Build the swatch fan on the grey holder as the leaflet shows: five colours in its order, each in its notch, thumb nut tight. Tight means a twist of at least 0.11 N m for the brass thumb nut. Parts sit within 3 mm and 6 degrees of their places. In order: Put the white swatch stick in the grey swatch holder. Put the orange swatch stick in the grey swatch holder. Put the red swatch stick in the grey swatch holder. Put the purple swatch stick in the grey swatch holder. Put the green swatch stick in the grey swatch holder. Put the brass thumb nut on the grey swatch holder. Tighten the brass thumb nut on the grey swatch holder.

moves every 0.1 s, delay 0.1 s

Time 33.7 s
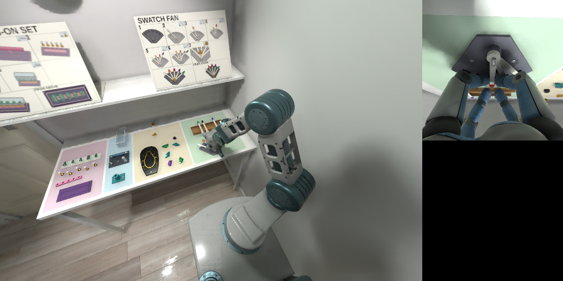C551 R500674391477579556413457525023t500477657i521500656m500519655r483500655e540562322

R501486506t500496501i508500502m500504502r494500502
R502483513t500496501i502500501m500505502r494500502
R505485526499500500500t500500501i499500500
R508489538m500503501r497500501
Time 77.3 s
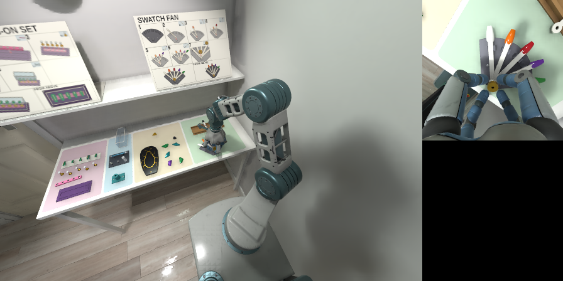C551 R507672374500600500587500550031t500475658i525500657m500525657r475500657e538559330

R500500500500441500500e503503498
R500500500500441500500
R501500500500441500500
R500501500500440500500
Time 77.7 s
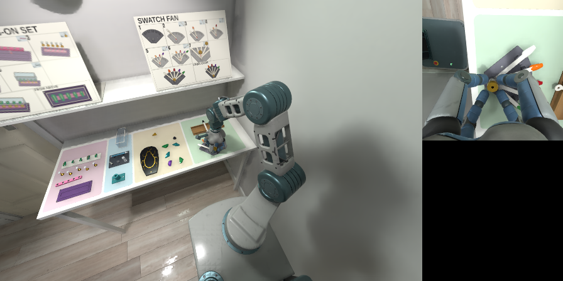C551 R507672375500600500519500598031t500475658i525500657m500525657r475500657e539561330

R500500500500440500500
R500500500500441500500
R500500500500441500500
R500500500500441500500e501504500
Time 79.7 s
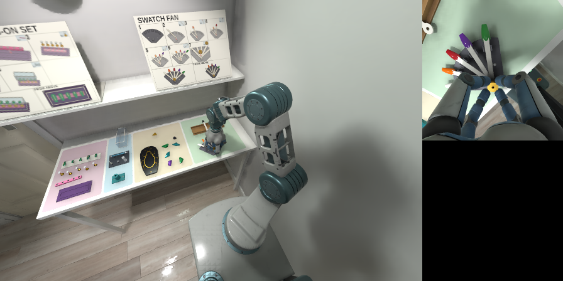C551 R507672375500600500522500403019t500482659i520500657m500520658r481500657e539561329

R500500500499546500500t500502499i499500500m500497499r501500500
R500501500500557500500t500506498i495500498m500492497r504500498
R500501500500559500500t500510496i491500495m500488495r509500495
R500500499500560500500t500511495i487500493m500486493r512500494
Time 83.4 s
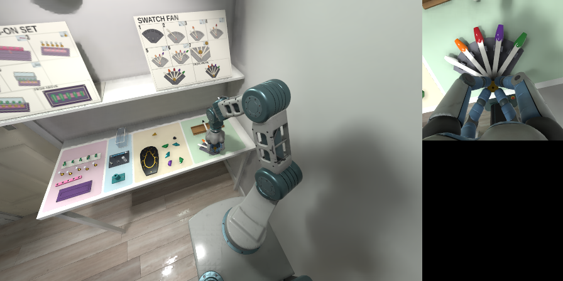C551 R507673374500600500578500437017t500482658i519500657m500519658r482500657e538560330

R500500500500455500500t500496500i504500500m500504500r496500500
R500500500500443500500t500493500i507500500m500506500r493500500
R500500500500441500500t500494499i506500500m500505499
R500500500500440500500i502500500m500502499r497500500
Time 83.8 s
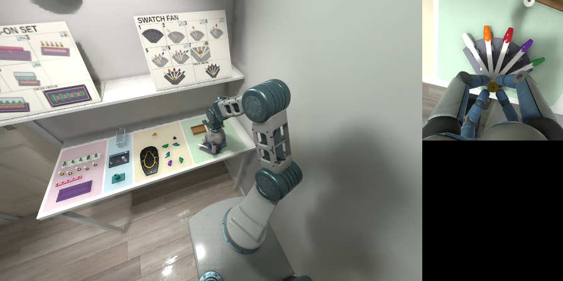C551 R507673374500600500600500498029t500476658i524500658m500524658r476500657e538560330

R500500500500440500500t500499500
R500500500500441500500e503502497
R500500500500441500500t500501500
R501500500500441500500
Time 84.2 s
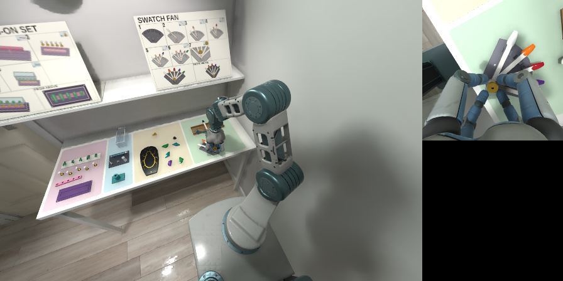C551 R507672374500600500558500582032t500474658i525500657m500525657r474500657e538560330

R500500500500441500500
R500500500500441500500
R500500500500440500500
R500500500500440500500
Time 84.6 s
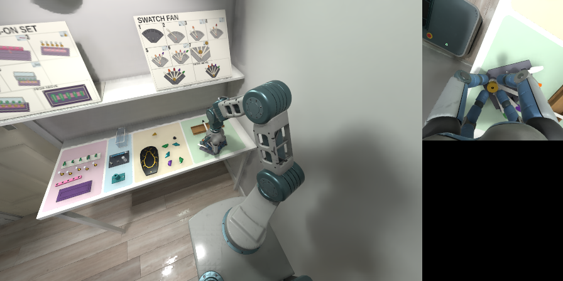C551 R507672374500600500486500599031t500475657i525500657m500525657r474500657e539560330

R500500500500441500500e502503499
R500500500500441500500
R500500500500441500500
R499500500500441500500
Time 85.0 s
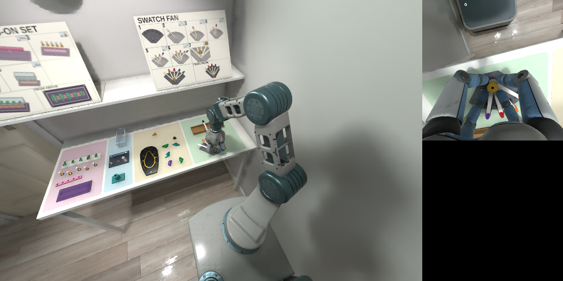C551 R507673374500600500415500553031t500475657i525500657m500525657r474500657e539561330

R500500500500441499500
R501500500500441499500
R500500500500440500500e502502498
R500500500500440500500
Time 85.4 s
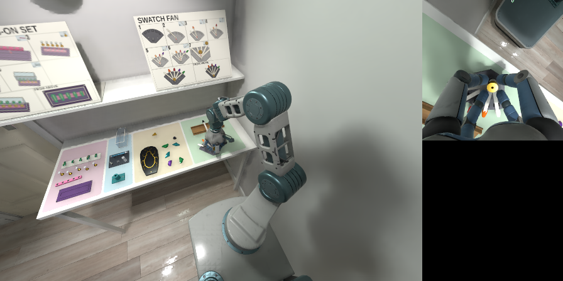C551 R507673374500600500409500459031t500475657i525500657m500525657r474500657e539561329

R500500499500441500500
R500500500500441500500
R500500500500441500500
R500500500500441500500
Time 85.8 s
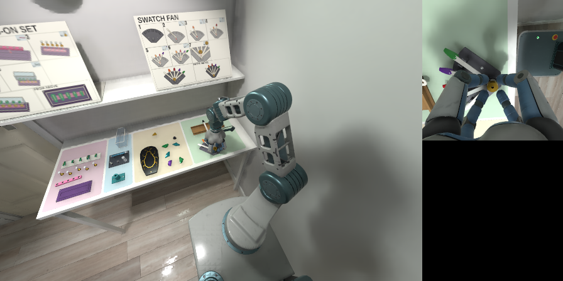C551 R507672374500600500462500408031t500475657i525500657m500525657r474500657e539561329

R500500500500444500500t500505500i495500500m500496500r504500500
R500500500500465500500
R500500500500487500500t500505500i495500500m500496500r504500500
Rt500505500i495500500m500496500r505500500
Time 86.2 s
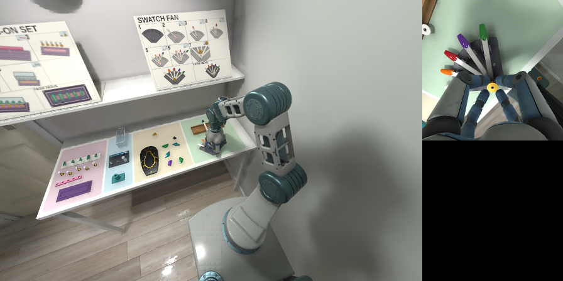C551 R507673374500600500525499403023t500480657i521500657m500522657r478500657e539561330

R500500500500505500500t500505500i495500500m500496500e502502498
R500500500500525500500t500499500i500500499m500496500r505500500e502501498
R500500499500546500500t500502499i497500499m500499500r501500500
R500501500500557500500t500506497i493500496m500495497r505500497
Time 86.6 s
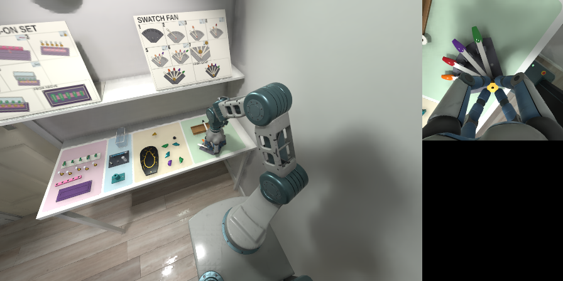C551 R507672375500600500501500400020t500480658i520500658m500520658r481500658e539561329

R503501500500560500500t500510496i486500494m500490495r509500495
R506501498499561499500t500511495i480500491m500488494r510500494e502500499
R503500498500561500500i484500493m500488494r508500496e502500498
R502500497499560499500i486500494
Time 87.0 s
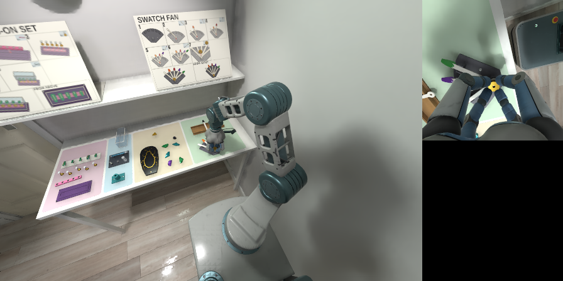C551 R506672375500600500425500434017t500482657i522500658m500519657r485500655e539561329

R501500497499560500500
R501500497499560500500
R500500497499559500500
R499500497499559500500e500501500
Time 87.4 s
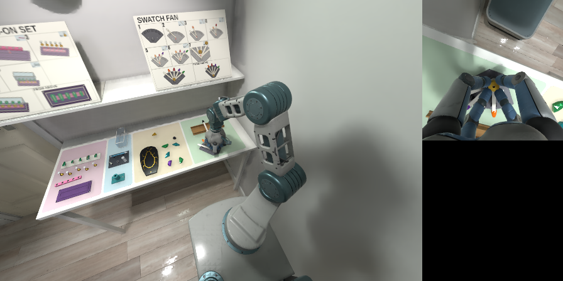C551 R507673375500600500403500526017t500483657i522500658m500519657r485500655e539561330

R498500497500559500500
R498500497500559500500
R497500498499559500500m499488494
R497500498499559501500m498488494r508501496
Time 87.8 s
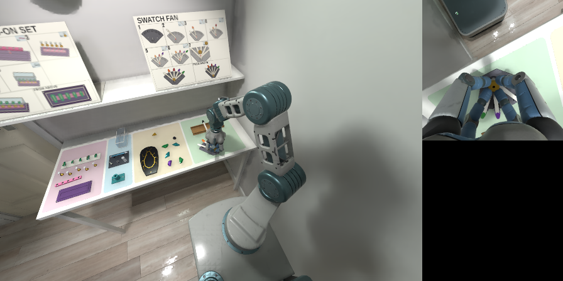C551 R507673375501600500457500590017t500483657i521500658m500519657r485500655e539561330

R496500499500558501500i487501495m498488494r508501496e500501500
R496500499500559500500i487501495m498488494r508501496e500501499
R496500500500559500500i487501495m498488494r508501496e499500500
R496500501501559500500i487501494m498488494r508501496e499499499
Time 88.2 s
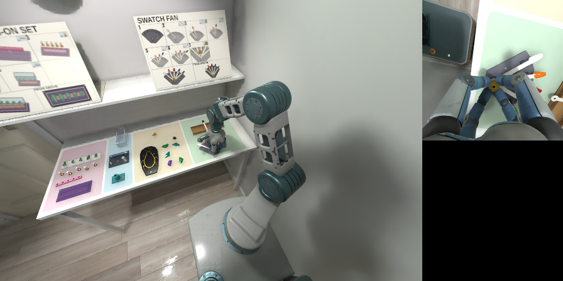C551 R507673374501600499541500591017t500483657i521500659m500519657r485500655e538561330

R497500501501559500500i487501494m498488494r508501496
R498500502501559501500i488501495m497488494r509501496
R498500502501559501500i488501495m497488494r509501496
R498500502501560500500i488501495m497487494r509501496
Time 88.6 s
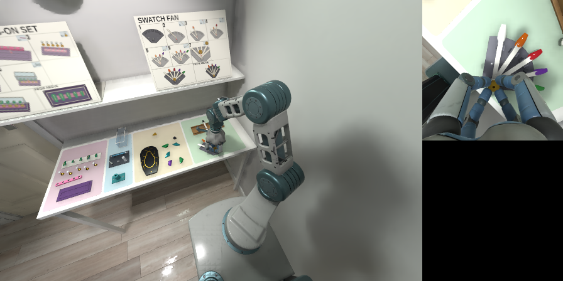C551 R507673374500600500596500528017t500483657i521500659m500519657r485500656e538560330

R499500503500560500500i488501495m497487494r509501495
R500500503500560500500t499508496i488501495m497488494r509501495
R504500502500557500500t499505498i487502494m497484492r510502495e502500500
R507501500500538499500t500502499i483500492m500481492r507500497e502500499
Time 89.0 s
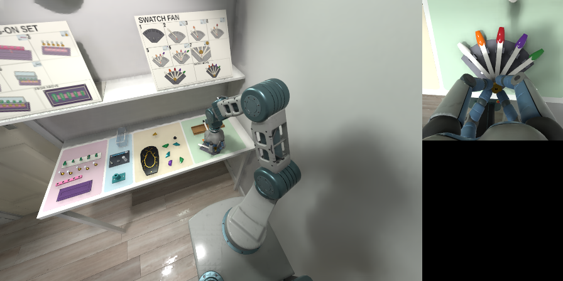C551 R505672375499600500590501457019t500489654i521500659m500528660r487500654e538559330

R511501497e503501499
Ri488500494
hold
R507502496
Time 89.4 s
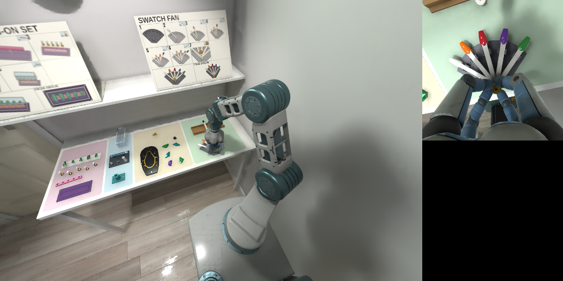C551 R505673375499600501578502437018t500490654i517500658m500527660r487500654e538560330

R501500500500500500500
hold
hold
R502500499
R500500500500500500500
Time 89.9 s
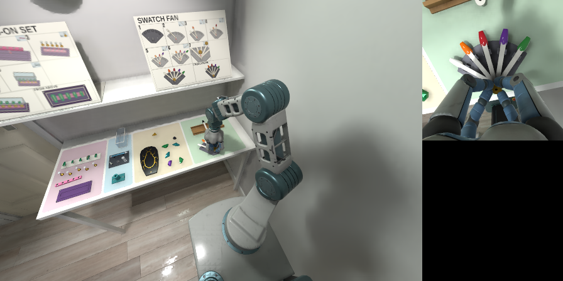C551 R505673376498600501578502437019t500490654i517500658m500528660r487500654e538560331

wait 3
R504501498500500499500
R507501495499497498500t500497501i494500496m500484493r500500499
R507501495499477498500t500490503i502500499m500492496r493500502
R507501496499454498500t500486503i507500500m500497498r488500503
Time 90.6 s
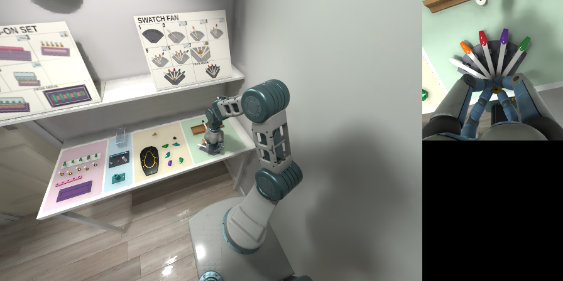C551 R505673375499600501579502439019t500489654i518500658m500527660r487500654e538560330

R506500498500443499500i506500500m500499498r489500503
R502500500500441500500i505500500r492500502
R500500500500440500500i502500500r497500501
R500500500500440500500m500501500
